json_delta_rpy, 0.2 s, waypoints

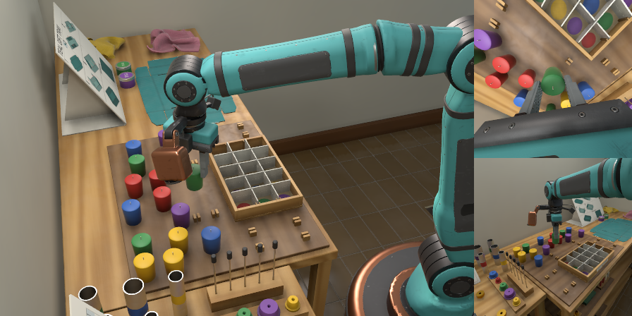R 711 19 139, 1 0 -100, -96 29 -1, 42. Camera 538 885 827, 7 -80 -60, -100 -8 -1

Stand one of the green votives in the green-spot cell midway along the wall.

{"arm": {"position": {"x": -92.2, "y": -79.0, "z": -0.5}, "rotation": {"roll": 0.0, "pitch": 0.6, "yaw": -2.0}, "grip": 0.35}}
